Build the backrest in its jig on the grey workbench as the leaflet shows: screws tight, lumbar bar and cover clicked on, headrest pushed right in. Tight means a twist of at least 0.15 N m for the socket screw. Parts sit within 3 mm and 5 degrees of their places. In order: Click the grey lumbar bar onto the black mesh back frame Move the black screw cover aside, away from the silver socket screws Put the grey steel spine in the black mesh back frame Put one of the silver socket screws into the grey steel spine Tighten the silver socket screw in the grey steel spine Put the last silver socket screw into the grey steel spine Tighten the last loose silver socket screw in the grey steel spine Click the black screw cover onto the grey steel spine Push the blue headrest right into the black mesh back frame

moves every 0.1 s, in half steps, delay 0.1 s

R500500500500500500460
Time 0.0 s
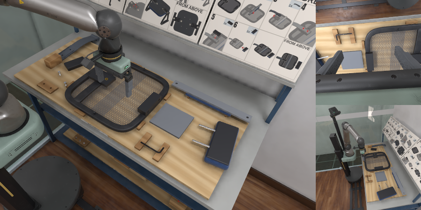C548 R472645397500600500417500556110e383570405

R509508518500490500460
R522522545500476500461
R535536573500462500500
R545544592502450499500
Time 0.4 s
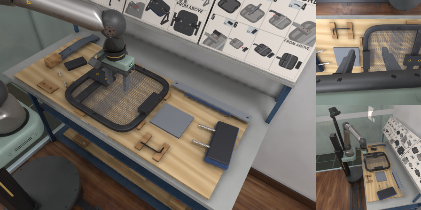C548 R475649403500600500411500545056e385570406

R553550604502444499500
R554552606501442497500
R551550605501442497500
R551550605502442496500
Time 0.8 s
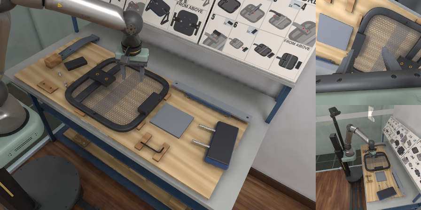C548 R486659426501600501400500504056e398576413

R554552606503442498500
R554550606501442497500
R554550606501442497500
R552550607502444496500
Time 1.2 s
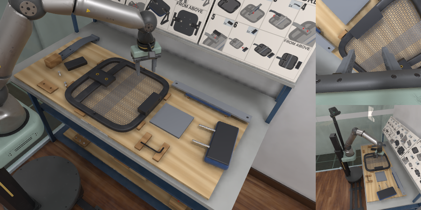C548 R498671449501600502408502460056e412586421

R553552604502444496500
R553550604501442497500
R546544590500450496500
R534534568502464496500
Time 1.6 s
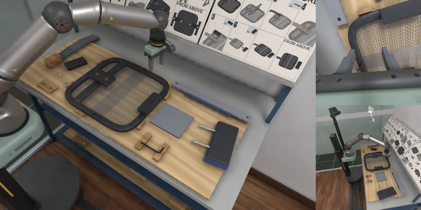C548 R509682472501600503434503425056e427602431

R522518541501478497500
R511508517
R502500503502498499500
hold
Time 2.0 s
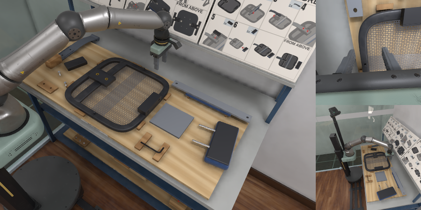C548 R513685479502600503445504417056e433613436

hold
B500496500
B500487500
B500475500
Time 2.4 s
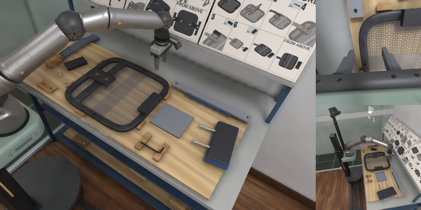C548 R514685479502600504445505417056e433612435

B500463500
B500453500
B500445500
B500439500
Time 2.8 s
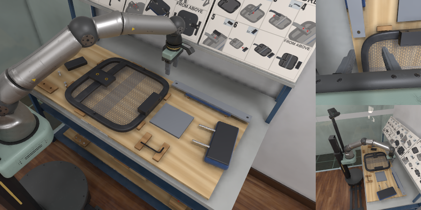C548 R529685469502600504445505417056e445612427

B500437500
B500437500
B500441500
B500446500
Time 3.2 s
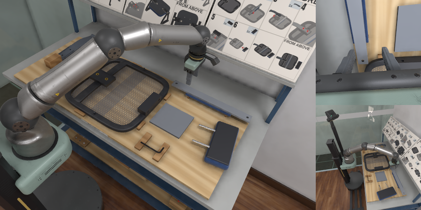C548 R552685453502600504445505417056e468612412

R498500501 B500454500
B500464500
B500476500
B500488500
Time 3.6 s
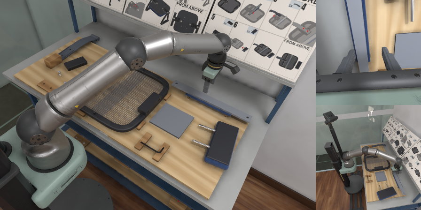C548 R567685443502600504445505417056e486612400

hold
hold
hold
hold
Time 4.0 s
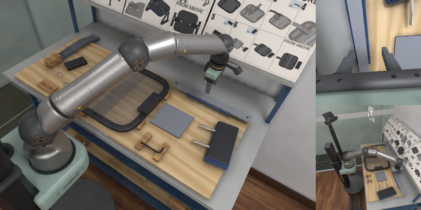C548 R569685442502600504445505417056e488612399

R501504502
R508530509
R516558518
R522574524
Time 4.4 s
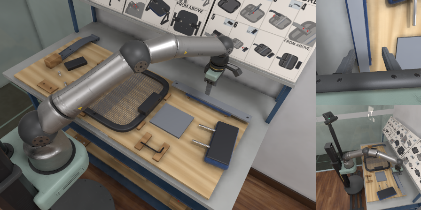C548 R570690443502600504445504417056e489614399

R522576526
R516562521
R508544512
R503534505
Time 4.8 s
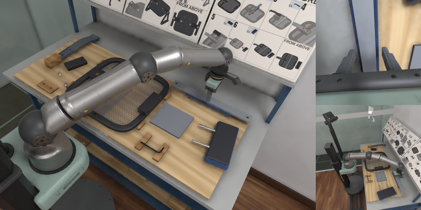C548 R574704448502600504445504417056e494628404

R501536502
R501526502
R500516500
R500510500
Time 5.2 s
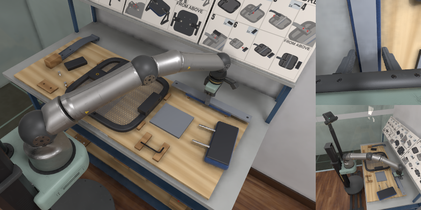C548 R574711449502600504445504417056e495631404

R500504500
hold
R500500500500500500469
hold
hold
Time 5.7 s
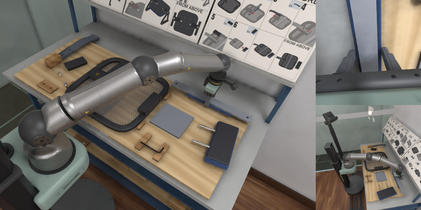C548 R574712449502600504445505417045e495632404

hold
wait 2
R495476492
R487454484
R474442479500504500500
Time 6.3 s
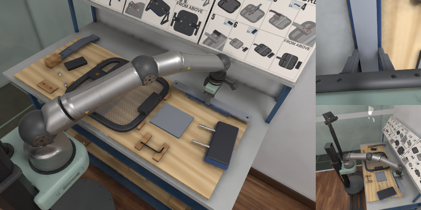C548 R574710448502600504445504417039e495630404

R456450480500512500500
R426468493500528500500
R398488511499542503500
R384498520499548503500
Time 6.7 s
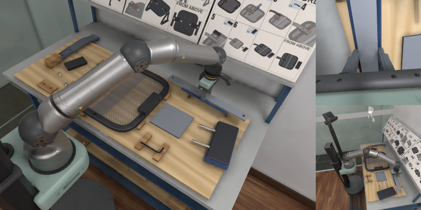C548 R564700444503600504436505424039e487612401

R386498519498550501500
R386498519498548501500
R384500520499548503500
R385498517499550503500
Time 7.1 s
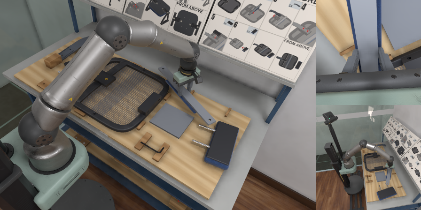C548 R538700449504600502412504453039e471596404

R386498519498550501500
R384498520498548501500
R384498520500548500500e424468515
R386498519500550500500e425472513
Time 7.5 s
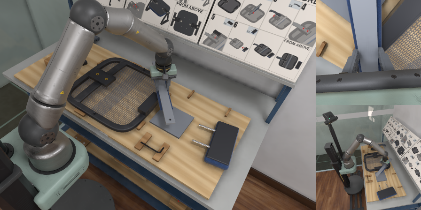C548 R513700453504600501401504489039e455587407

R386498519500550500500e429476508
R386498519500550500500
R387500520500548500500
R390504518500546500500
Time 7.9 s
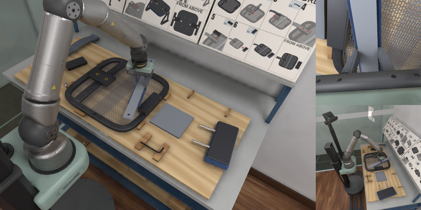C548 R488700458504600500404504527039e438581409

R403510515500542500500
R438524511500526500500
R473534506498512501500
R494524502499504503500
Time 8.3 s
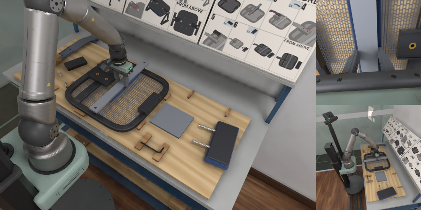C548 R467704461505600498416505554039e428580412

hold
hold
hold
hold
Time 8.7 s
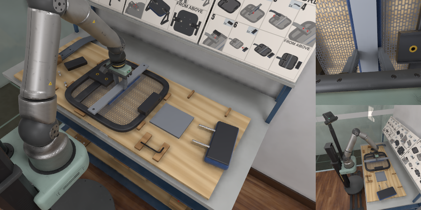C548 R467706462504600498417504555039e429581413

hold
R500510500
R499522498
R499524498499500498500
R500520500
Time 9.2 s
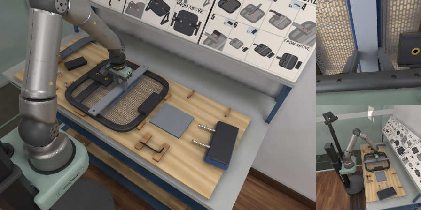C548 R467709461504600498417504555039e429582414

R500518500
R500512500
R500508500
R500510500
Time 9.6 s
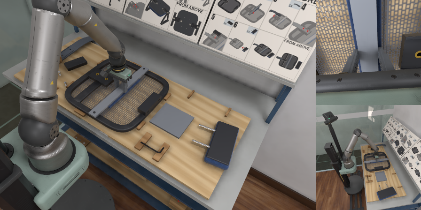C548 R467712461504600498417505555039e430583417

hold
hold
R500506500
R500500500
R500498500
R500496500
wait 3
R500498500500500500517
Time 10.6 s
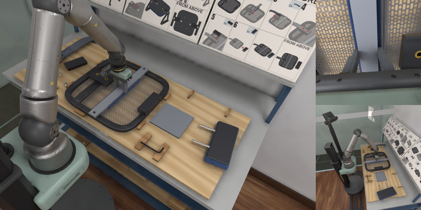C548 R467712461504600498417504555039e430583416

hold
hold
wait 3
R498494501
R497470502
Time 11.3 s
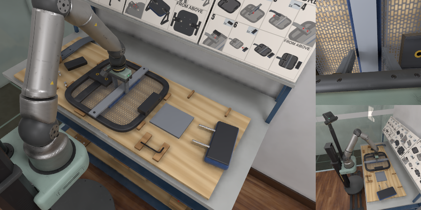C548 R467711461504600498417504555056e430583416

R492448505502502499518
R466446524502506499500
R437456546501512502500
R417474563499514503500
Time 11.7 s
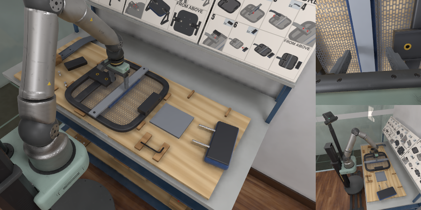C548 R464702464504600499418504557074e426579411

R407490570499512503500
R402500573501512502500
R402498573501514502500
R400498574501514502500
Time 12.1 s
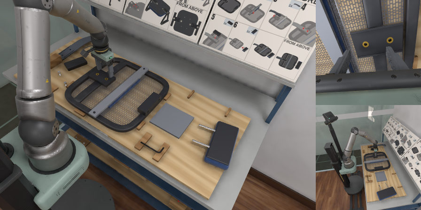C548 R441699481503600499425503566074e415582417

R400498574501512502500e451526534
R402496573502512503500e451528534
R402498573502512503500
R403498572501512502500
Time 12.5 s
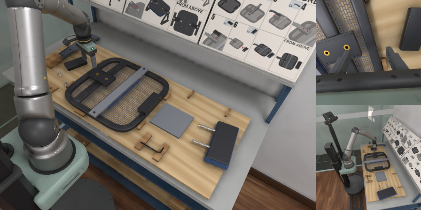C548 R422698495501600499431502573074e407587423

R407498570501512502500
R426498555503510501500
R447498539503508501500
R471498521
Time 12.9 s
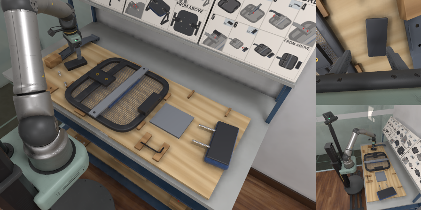C548 R401697511501600500438501579074e397596432

hold
hold
hold
R503532501
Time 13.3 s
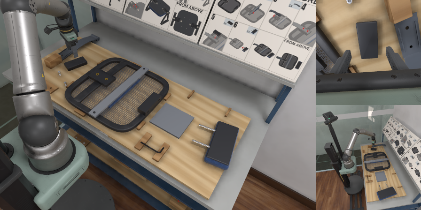C548 R399697512500600500439500579074e397596432

R504562502
R503572501
R502562499
R502550499
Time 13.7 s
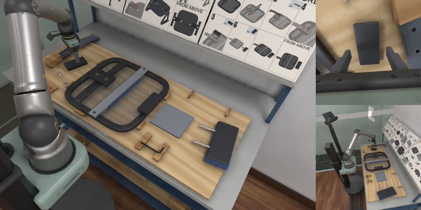C548 R400708513500600500439500579074e397601436

R501538502
R500520500
hold
hold
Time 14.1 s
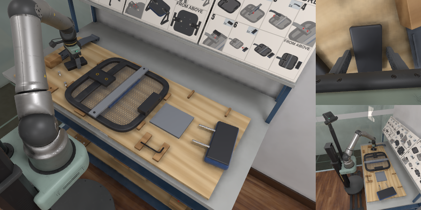C548 R400716513500600500439500579074e396605439

R500500500498500501461
hold
R500500500500500500500
hold
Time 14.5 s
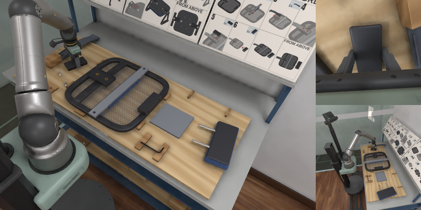C548 R400716513500600500439500579055e397605439

hold
hold
R502478503
R508460512
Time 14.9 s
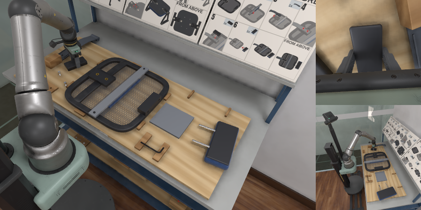C548 R400716513500600500439500579055e397605439

R525468539
R541488564502500499500
R547502572
R541506564
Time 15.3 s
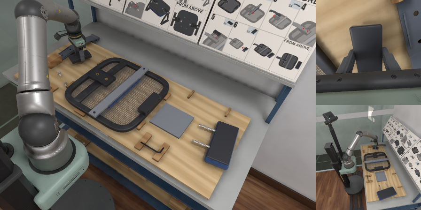C548 R406710523500600500439500579055e400607442

R528512544502500499500
R514518522
R504524509
R503524505
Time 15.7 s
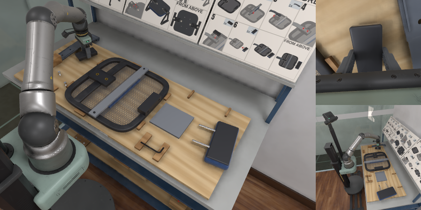C548 R411714531501600501439500579055e404616448

R501514502
hold
R500502500
hold
R500502500500500500519
hold
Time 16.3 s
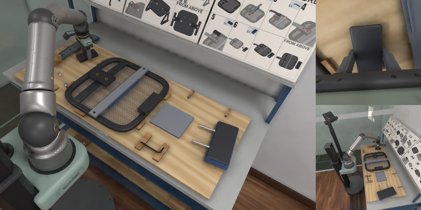C548 R412716531501600501439500579055e404618449

hold
hold
hold
R500498500
R500494500
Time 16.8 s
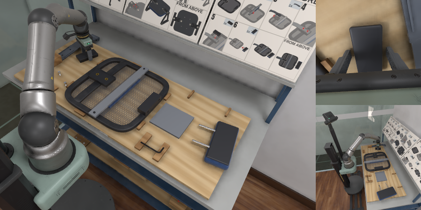C548 R412716531501600501439500579074e404618449

R500478500
R499458506502496499503
R494444523503486498500
R490440544504474495500
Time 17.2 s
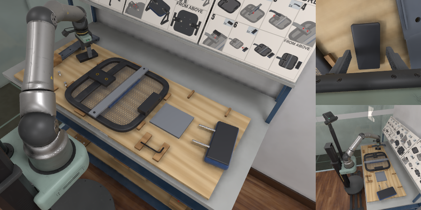C548 R411710532501600502437499578074e404616448

R487442561506468494500
R485446565507468496503
R488460555505476497500
R492474539502484496500
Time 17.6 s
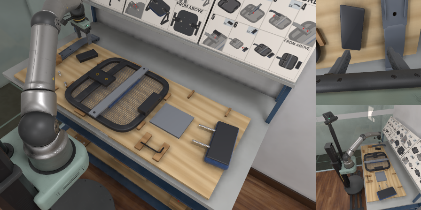C548 R408696546504600507420499560077e405625452

R494486520502490499500
hold
hold
hold
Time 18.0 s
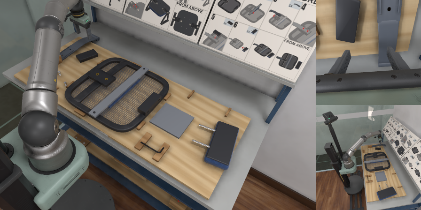C548 R408695549504600508418499557077e406628454

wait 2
B500505500
B500517500
R498502501 B500531500
B500537500
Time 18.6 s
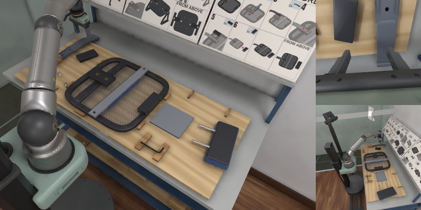C548 R404694551504600508418499557077e400628458

B500532500
B500517500
hold
hold
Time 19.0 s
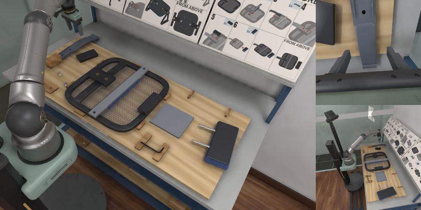C548 R394695558505600508418499557077e392628463

hold
hold
hold
R501524502
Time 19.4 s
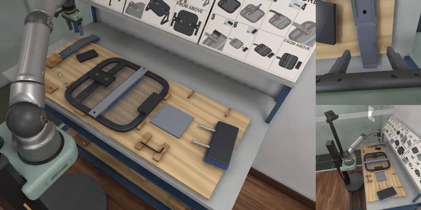C548 R395695557504600508418499557077e393628462

R504548502
R507564503
R505562504
R505556504
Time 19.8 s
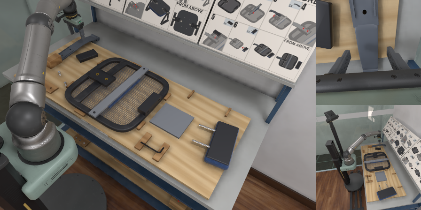C548 R396703558504600508418499557077e393631464

R502546503
R502536503
R501528502
R501514502
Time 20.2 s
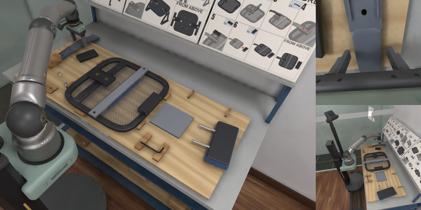C548 R396714558504600508418499557077e393637465

hold
R500500500
R500500500500500500460
R500500500500500500460
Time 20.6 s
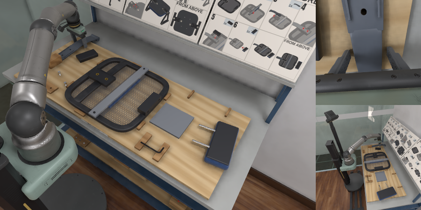C548 R397716559504600508418499557077e393638466

R500500500500500500460
hold
hold
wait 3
R506470501
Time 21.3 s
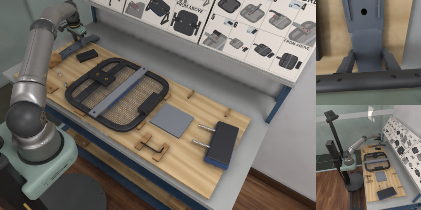C548 R397716559504600508418499557055e393638466

R513438501
R516410499502500499500
R515406490502496499500
R519432464499476498500
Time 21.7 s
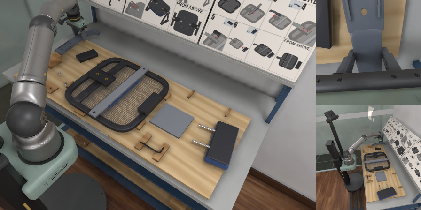C548 R399703558505600508417499556055e395634464

R524464434496456498500
R526486414493444497500
R526490407492438498500
R528494403493436500500
